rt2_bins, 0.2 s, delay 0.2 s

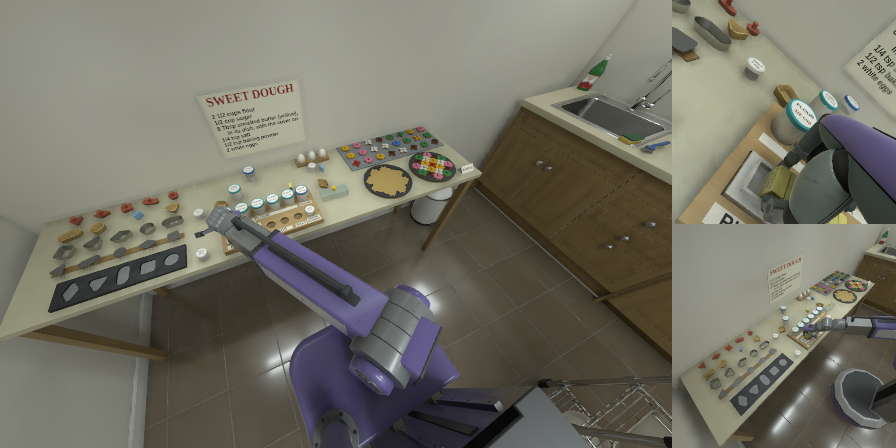R 679 274 58, 0 0 -100, 100 -4 0, 11, tips 16 23 122, 15 65 123, 7 33 73, -8 29 66, -17 30 58. Base. Camera 22 139 811, 53 -27 -80, -45 -89 0

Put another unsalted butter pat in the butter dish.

0 128 128 129 128 128 128 227 128 123 129 128 133 129 128 128 128 128 127 129 127 128 127 128 128 128
